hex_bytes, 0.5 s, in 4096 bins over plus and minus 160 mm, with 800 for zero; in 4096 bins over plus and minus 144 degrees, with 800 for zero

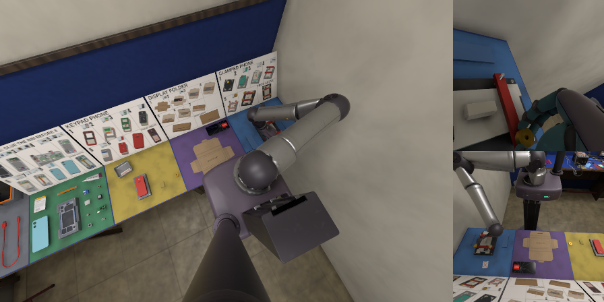R 262 873 436, 4 100 -1, 94 -4 -35, 17, tips 15 31 124, 24 61 125, 6 64 126, -10 42 56, -22 41 51. Base. Camera 930, 0 93 36, 100 0 0

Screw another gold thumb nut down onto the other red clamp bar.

81D80F8017FF7E3B2DFB0800800800800800800800800800800800800800800800800800800
